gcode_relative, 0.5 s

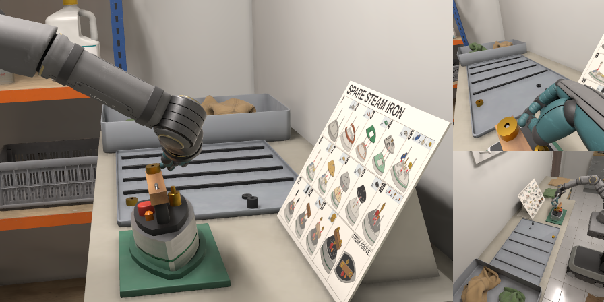R 514 41 149, -48 57 -67, 76 65 0, 0, tips 9 46 94, 17 33 95, 6 38 53. Base. Camera 453 -1154 467, 14 96 -24, 99 -15 -4

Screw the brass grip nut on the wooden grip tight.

G91 G1 X-0.7 Y-0.3 Z0.2 A0.0 B-0.1 C-11.1 S0.0
M100 (thumb) -4.3 -21.2 17.9
M100 (index) -5.4 20.0 19.5
M100 (middle) 0.0 0.2 2.2
